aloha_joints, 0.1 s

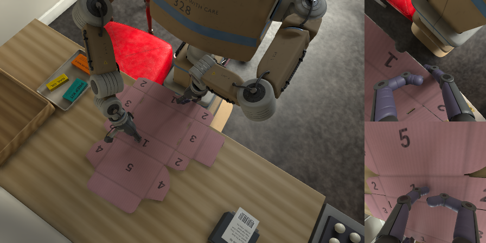R joints 89 -4 -128 52 -39 27 -102, 479 -35 18, 0 32 -95, -14 -94 -31, 0, tips 0 1 145, 0 11 108. L joints 81 4 -116 115 -62 -22 152, 226 65 -11, 0 -14 -99, -71 70 -10, 0, tips 0 1 146, 0 -11 108. Torso joints 510. Base. Camera 698 216 945, -37 -13 -92, -48 88 6
[1.422, 0.068, -2.021, 2.014, -1.076, -0.392, 2.655, 0.00, 0.000, 0.001, 0.146, 0.000, -0.011, 0.108, 1.551, -0.067, -2.229, 0.908, -0.681, 0.477, -1.776, 0.00, 0.000, 0.001, 0.145, 0.000, 0.011, 0.108, 0.510, 0.000, 0.000, 0.000]

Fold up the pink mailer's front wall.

[1.450, 0.070, -1.997, 2.034, -1.096, -0.365, 2.676, 0.00, 0.000, 0.000, 0.146, 0.000, -0.012, 0.109, 1.532, -0.077, -2.240, 0.883, -0.675, 0.482, -1.781, 0.00, 0.000, 0.000, 0.146, 0.000, 0.011, 0.108, 0.510, 0.000, 0.000, 0.000]
